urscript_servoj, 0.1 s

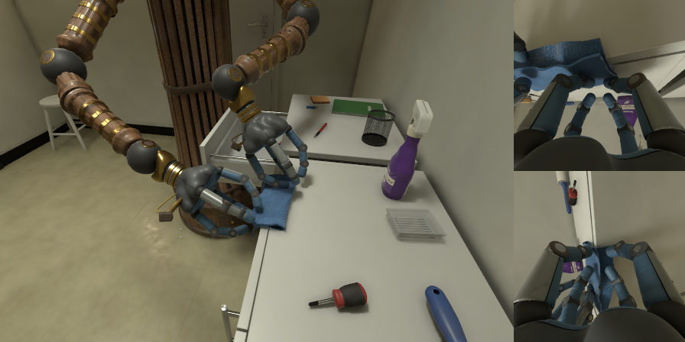R joints 69 51 -102 79 -55 15 -32, 843 -300 805, 77 53 -35, -60 44 -66, 42, tips 0 -31 179, 31 0 179, 0 31 179, -31 0 179. L joints -7 66 -91 63 27 -85 58, 815 -148 833, 61 26 -75, -77 43 -48, 29, tips 0 24 179, 25 0 179, 0 -24 179, -24 0 179. Torso joints 353. Camera 1188 -504 1223, -67 45 -59, 56 83 -1
servoj([1.1984, 0.8968, -1.7748, 1.3731, -0.9644, 0.2549, -0.5559]) # right
rq_move(201) # right
set_thumb([0.000, -0.031, 0.179]) # right
set_index([0.031, 0.000, 0.179]) # right
set_middle([0.000, 0.031, 0.179]) # right
set_ring([-0.031, 0.000, 0.179]) # right
servoj([-0.1220, 1.1479, -1.5925, 1.0954, 0.4683, -1.4788, 1.0133]) # left
rq_move(217) # left
set_thumb([0.000, 0.024, 0.179]) # left
set_index([0.025, 0.000, 0.179]) # left
set_middle([0.000, -0.024, 0.179]) # left
set_ring([-0.024, 0.000, 0.179]) # left
set_torso([0.353])

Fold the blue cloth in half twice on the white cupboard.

servoj([1.1789, 0.8953, -1.7672, 1.3621, -0.9633, 0.2476, -0.5547]) # right
rq_move(200) # right
set_thumb([0.000, -0.030, 0.179]) # right
set_index([0.031, 0.000, 0.178]) # right
servoj([-0.1226, 1.1454, -1.5946, 1.0909, 0.4667, -1.4740, 1.0143]) # left
rq_move(210) # left
set_thumb([0.000, 0.030, 0.181]) # left
set_index([0.027, 0.000, 0.180]) # left
set_middle([0.000, -0.025, 0.179]) # left
